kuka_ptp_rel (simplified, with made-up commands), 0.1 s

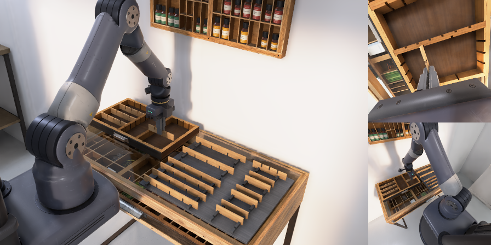R joints -9 52 83 0 45 -80, 541 77 57, 0 -1 -100, 100 -1 0, 3. Torso joints 506. Base. Camera -343 -670 780, 70 50 -51, 60 -80 3

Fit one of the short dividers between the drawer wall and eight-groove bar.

PTP_REL {A1 0.04, A2 0.37, A3 -0.12, A4 0.00, A5 -0.25, A6 -0.04}
GRIP(0.3)
